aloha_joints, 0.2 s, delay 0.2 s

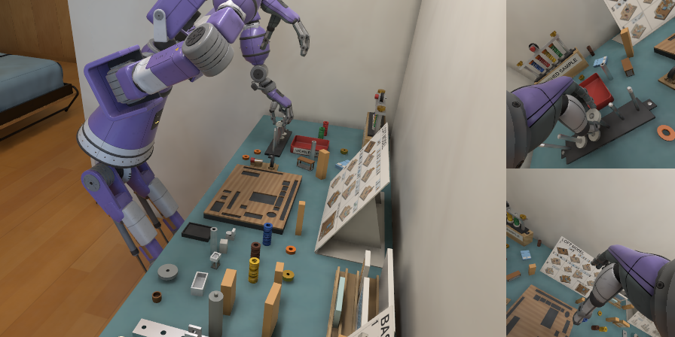R joints 140 20 -61 95 79 -115 69, 462 -26 1304, 0 0 -100, 100 0 0, 96, tips 15 -12 123, 21 106 124, 4 106 125, -13 107 122. L joints -4 138 -32 124 136 23 -7, 391 408 908, 0 0 -100, -100 -1 0, 25, tips 15 -26 124, 23 -65 125, 6 -67 125, -10 -43 55. Torso joints 433. Base. Camera 688 -1196 1552, -21 86 -47, 96 27 6
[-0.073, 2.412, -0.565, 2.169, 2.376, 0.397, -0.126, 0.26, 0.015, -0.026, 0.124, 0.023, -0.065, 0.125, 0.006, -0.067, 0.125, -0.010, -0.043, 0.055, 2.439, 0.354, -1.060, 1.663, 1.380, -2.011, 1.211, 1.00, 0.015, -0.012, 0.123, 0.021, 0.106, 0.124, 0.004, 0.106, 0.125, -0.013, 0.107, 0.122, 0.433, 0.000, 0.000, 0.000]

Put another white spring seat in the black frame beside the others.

[-0.317, 2.341, -0.452, 2.087, 2.421, 0.517, -0.187, 0.10, 0.017, -0.046, 0.118, 0.022, -0.055, 0.122, 0.006, -0.058, 0.122, -0.010, -0.043, 0.055, 2.439, 0.355, -1.059, 1.664, 1.381, -2.011, 1.212, 1.00, 0.015, -0.012, 0.123, 0.021, 0.106, 0.124, 0.004, 0.106, 0.125, -0.013, 0.107, 0.122, 0.433, 0.000, 0.000, 0.000]
